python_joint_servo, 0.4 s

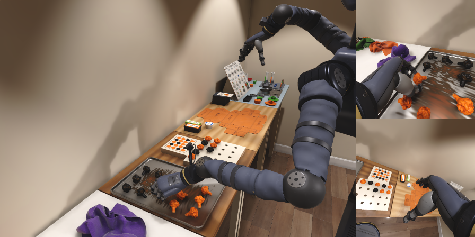R joints 120 15 -84 108 85 -96 93, 440 35 476, 0 0 -100, 100 0 0, 96, tips 15 -12 123, 21 106 124, 4 106 125, -13 107 122, -28 104 102. L joints -32 50 13 102 0 -44 106, 414 578 53, 49 -3 -87, -34 -93 -16, 19, tips 15 -23 124, 15 -70 125, 6 -44 69, -9 -40 61, -20 -39 55. Torso joints 839. Base. Camera -187 1017 673, 69 -60 -40, -66 -75 1
right.servo_j([2.098, 0.258, -1.469, 1.886, 1.484, -1.674, 1.618])
right.gripper.move(0.096)
right.move_thumb(0.015, -0.012, 0.123)
right.move_index(0.021, 0.106, 0.124)
right.move_middle(0.004, 0.106, 0.125)
right.move_ring(-0.013, 0.107, 0.122)
right.move_little(-0.028, 0.104, 0.102)
left.servo_j([-0.564, 0.866, 0.234, 1.774, -0.001, -0.760, 1.846])
left.gripper.move(0.019)
left.move_thumb(0.015, -0.023, 0.124)
left.move_index(0.015, -0.070, 0.125)
left.move_middle(0.006, -0.044, 0.069)
left.move_ring(-0.009, -0.040, 0.061)
left.move_little(-0.020, -0.039, 0.055)
torso.move(0.839)
base.move(0.000, 0.000, 0.000)

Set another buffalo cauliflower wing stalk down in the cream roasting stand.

right.servo_j([2.098, 0.259, -1.468, 1.887, 1.484, -1.674, 1.618])
left.servo_j([-0.422, 1.210, -0.027, 1.999, 0.282, -0.988, 1.537])
left.gripper.move(0.004)
left.move_thumb(0.016, -0.031, 0.123)
left.move_index(0.016, -0.062, 0.123)
left.move_middle(0.006, -0.044, 0.065)
left.move_ring(-0.010, -0.041, 0.058)
left.move_little(-0.021, -0.040, 0.052)
